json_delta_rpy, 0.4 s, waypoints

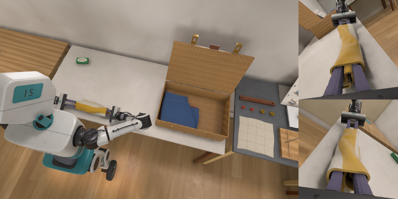R 356 -105 34, 17 93 -33, 91 -2 42, 20. L 364 75 33, 12 -94 -32, -91 3 -42, 21. Base. Camera -125 -568 1412, 43 7 -90, 21 -98 3

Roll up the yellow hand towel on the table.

{"right": {"position": {"x": -4.6, "y": -20.2, "z": 7.8}, "rotation": {"roll": 0.0, "pitch": -0.4, "yaw": -0.1}}, "left": {"position": {"x": -3.2, "y": 20.6, "z": 8.2}, "rotation": {"roll": 0.0, "pitch": -0.3, "yaw": 0.1}}}
